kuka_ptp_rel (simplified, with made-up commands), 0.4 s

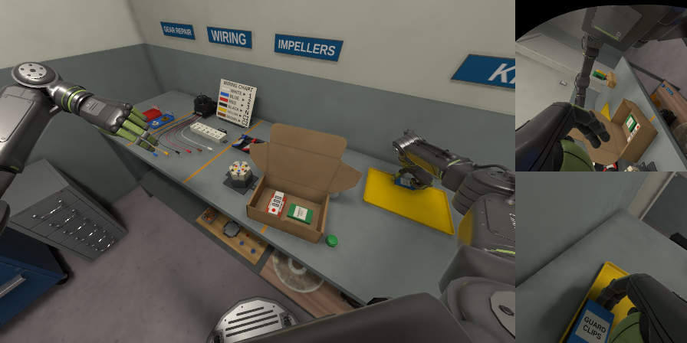R joints 69 63 -87 45 55 -80 122, 425 -719 22, 14 -12 -98, -62 -78 1, 68, tips 15 2 125, 24 85 126, 6 85 125, -10 40 66, -22 39 59. L joints 83 37 -56 56 133 -107 -103, 515 189 293, 9 -51 -85, 67 66 -33, 32, tips 15 -24 125, 24 -70 125, 7 -70 125, -10 -40 66, -22 -39 60. Torso joints 397. Base. Head -12 46. Camera 102 -18 566, 68 -14 -72, -21 -98 0

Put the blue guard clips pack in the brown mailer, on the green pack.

R: PTP_REL {A1 3.35, A2 2.60, A3 1.13, A4 4.14, A5 -1.52, A6 -4.31, A7 -1.08}
R: GRIP(49.3)
R: SET_thumb({thumb_x 0.4, thumb_y 8.4, thumb_z -0.1})
R: SET_index({index_x 0.1, index_y -6.1, index_z -1.0})
R: SET_middle({middle_x 0.1, middle_y -5.2, middle_z -0.9})
R: SET_ring({ring_x 0.1, ring_y -0.1, ring_z -4.9})
R: SET_little({little_x 0.8, little_y 0.0, little_z -3.0})
L: GRIP(31.3)
